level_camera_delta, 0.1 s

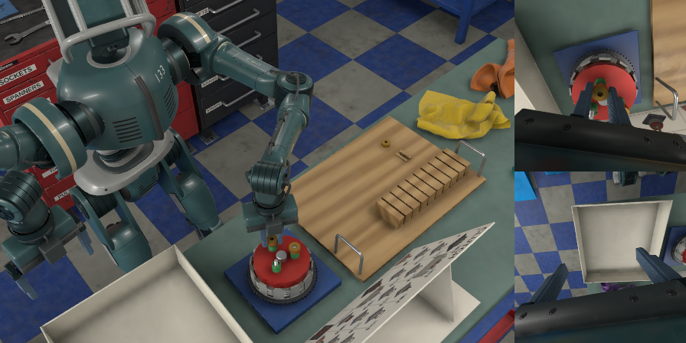R -404 845 539, 0 100 0, 68 0 73, 110. L -28 1037 722, 0 100 0, 98 0 20, 24. Base. Camera 2032, -4 74 67, 100 6 0

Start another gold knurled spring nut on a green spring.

R500500500 L500501500500555500476 B500500500
